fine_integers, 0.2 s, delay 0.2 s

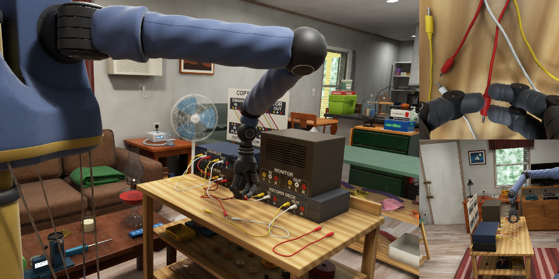R 651 -386 865, -1 -1 -100, 100 -9 -1, 3, tips 0 -17 159, 15 8 160, -15 9 160. Base. Camera -413 -1041 1319, 77 61 -18, 62 -78 3
65113,-38572,86483,23141,21228,-287,299,0,-1712,15887,1517,802,15995,-1517,872,16025,0,0,0

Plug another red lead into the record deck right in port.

67848,-40054,86651,16558,25698,792,0,0,-1240,15664,1517,416,15790,-1517,367,15720,2,-2,3
